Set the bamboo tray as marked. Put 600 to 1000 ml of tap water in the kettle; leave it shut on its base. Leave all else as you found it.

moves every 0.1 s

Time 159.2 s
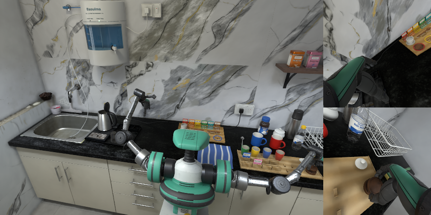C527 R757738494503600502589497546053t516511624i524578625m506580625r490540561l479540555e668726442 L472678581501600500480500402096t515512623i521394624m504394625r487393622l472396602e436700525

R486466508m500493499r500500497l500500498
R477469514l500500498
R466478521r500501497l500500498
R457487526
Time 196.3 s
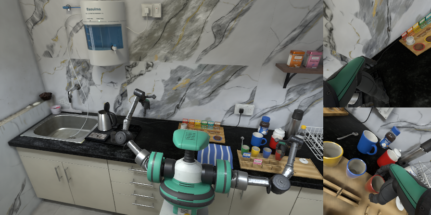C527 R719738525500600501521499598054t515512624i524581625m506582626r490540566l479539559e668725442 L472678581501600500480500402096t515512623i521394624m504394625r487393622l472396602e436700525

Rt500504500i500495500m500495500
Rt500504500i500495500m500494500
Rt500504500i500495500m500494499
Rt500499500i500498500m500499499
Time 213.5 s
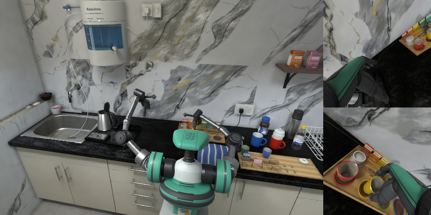C527 R574732604500600500521500598047t515513624i524575625m507576626r490543556l478542551e629708522 L472678581501600500480500402096t515512623i521394624m504394625r487393622l472396602e436700525

R501509501
R500508500
hold
R500501499
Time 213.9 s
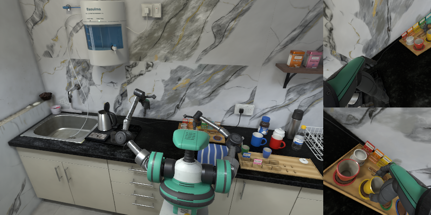C527 R574735604500600500521500598047t515513624i524575625m507576626r490543556l478542551e630710522 L472678581501600500480500402096t515512623i521394624m504394625r487393622l472396602e436700525

hold
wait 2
Rt500506500i500497500m500496499
Rt499500500i500499500m500499500
Rt500499500i500501500m500501500
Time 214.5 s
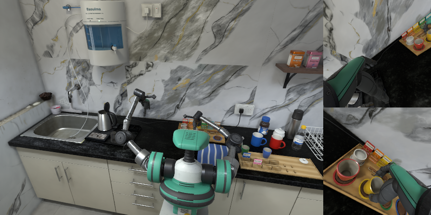C527 R575735604500600500521500598049t515511625i524575625m507576626r490543556l478542551e630710522 L472678581501600500480500402096t515512623i521394624m504394625r487393622l472396602e436700525

Rt500499500i500502500m500502500
Rt500499500i500503500m500503500
Rt500498500i500503500m500503500
Rt500493500i500510500m500510500r500500503l500499503
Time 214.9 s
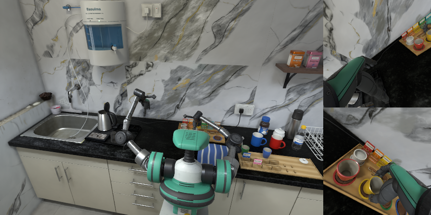C527 R575735604500600500521500598055t515509625i524579625m507580626r490543556l478542551e630710522 L472678581501600500480500402096t515512623i521394624m504394625r487393622l472396602e436700525

Ri500510500m500510500r500499504
Rt500497500i500508500r501497504l501498506
Rr500499505
R500495500r500499505l500500503
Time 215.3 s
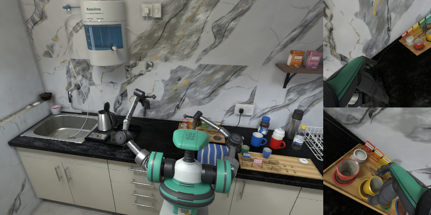C527 R575735604500600500521500598069t515505625i524589625m507589626r490540562l479539557e630710522 L472678581501600500480500402096t515512623i521394624m504394625r487393622l472396602e436700525

R500485500m499500500r500500504l500500502
R503474498l500500502
R508466494e499483496
R518471486r500500501l501500501e513487489
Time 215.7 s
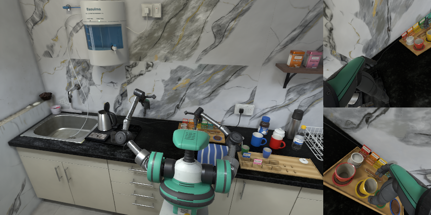C527 R576725602500600500521500598069t515505625i524589625m506589626r490540565l478539559e629706522 L472678581501600500480500402096t515512623i521394624m504394625r487393622l472396602e436700525

R532482477e529496482
R544495469e541506476
R548499466e544506469
R548501465
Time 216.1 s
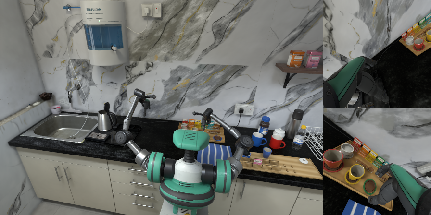C527 R593723591500600500521500598069t515505625i524589625m506589626r490540566l479539559e643706512 L472678581501600500480500402096t515512623i521394624m504394625r487393622l472396602e436701526

R547500465
R547502465
R548502466
R548502466
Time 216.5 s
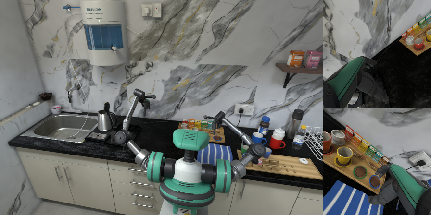C527 R612723577500600500521500598069t515505625i524589625m506589626r490540566l479539559e658711497 L472678581501600500480500402096t515512623i521394624m504394625r487393622l472396602e436700525

R548501466
R548500466e522509454
R547501466e518508453
R547500465e515509451
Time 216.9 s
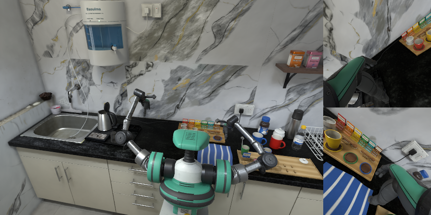C527 R631724563500600500521500598069t515505625i524589625m506589626r490540566l479539559e667715478 L472678581501600500480500402096t515512623i521394624m504394625r487393622l472396602e436700525

R547500466
R548500466500501500500
R547501466
R545502467
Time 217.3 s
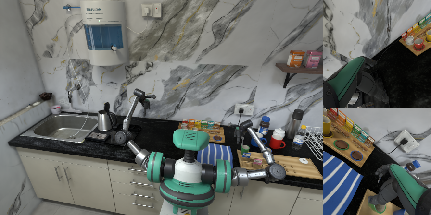C527 R650724550500600501522500598069t515505625i524589625m506589626r490540566l479539559e670720459 L472678581501600500480500402096t515512623i521394624m504394625r487393622l472396602e436700525

R541503470
R531507477
R518513487
R507513495
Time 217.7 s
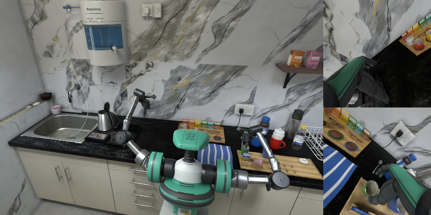C527 R660728542500600500522500598069t515505625i524589625m506589626r490540566l479539559e669722447 L472678581501600500480500402096t515512623i521394624m504394625r487393622l472396602e436700525

hold
hold
hold
R500500500
R500501500
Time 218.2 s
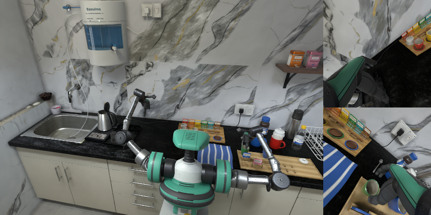C527 R660729542500600500522500598069t515505625i524589625m506589626r490540566l479539559e669723445 L472678581501600500480500402096t515512623i521394624m504394625r487393622l472396602e436700525

R500505498
R500510495
R501514495
R501516498
